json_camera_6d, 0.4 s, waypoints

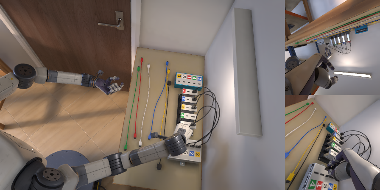R 185 209 1075, 14 51 85, 37 -82 43, 3, tips 13 35 124, 24 52 126, 4 55 125, -10 43 56, -22 42 51. L -123 -73 1160, 69 -30 -65, -58 -78 -25, 10, tips 15 -29 124, 16 -65 125, 6 -44 74, -10 -40 66, -21 -39 59. Base. Camera 2000, 4 -40 -91
{"right": {"position": [0.185, 0.209, 1.075], "rotation": [-0.916, -0.254, 0.311, 0.374, -0.820, 0.434], "gripper": 0.003, "thumb": [0.013, 0.035, 0.124], "index": [0.024, 0.052, 0.126], "middle": [0.004, 0.055, 0.125], "ring": [-0.010, 0.043, 0.056], "little": [-0.022, 0.042, 0.051]}, "left": {"position": [-0.123, -0.073, 1.160], "rotation": [0.432, -0.550, 0.715, -0.575, -0.779, -0.251], "gripper": 0.010, "thumb": [0.015, -0.029, 0.124], "index": [0.016, -0.065, 0.125], "middle": [0.006, -0.044, 0.074], "ring": [-0.010, -0.040, 0.066], "little": [-0.021, -0.039, 0.059]}, "base": [0.000, 0.000, 0.000]}

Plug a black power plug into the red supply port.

{"right": {"position": [0.202, 0.242, 1.102], "rotation": [-0.944, -0.287, 0.162, 0.326, -0.879, 0.348], "gripper": 0.000, "thumb": [0.019, 0.064, 0.112], "index": [0.019, 0.035, 0.119], "middle": [0.006, 0.043, 0.118], "ring": [-0.010, 0.043, 0.055], "little": [-0.021, 0.041, 0.051]}, "left": {"position": [-0.123, -0.073, 1.160], "rotation": [0.432, -0.549, 0.715, -0.575, -0.779, -0.251], "gripper": 0.010, "thumb": [0.015, -0.028, 0.124], "index": [0.015, -0.065, 0.125], "middle": [0.006, -0.044, 0.074], "ring": [-0.010, -0.040, 0.066], "little": [-0.021, -0.039, 0.059]}, "base": [0.000, 0.000, 0.000]}
